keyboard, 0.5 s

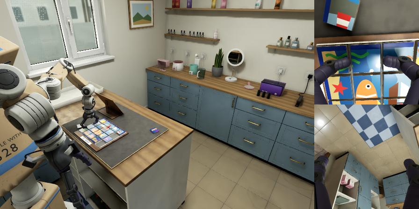R -197 426 353, 28 96 6, -20 0 98, 126, tips 0 -74 146, 0 74 147. L -498 800 1158, -15 98 14, 68 0 73, 50, tips 0 34 131, 0 -33 132. Base. Camera 1675, 0 47 88, 100 0 0

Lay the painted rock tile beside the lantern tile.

L> a64 r16 w20 e15 z3 thumb 0 1 2 index 0 -2 2
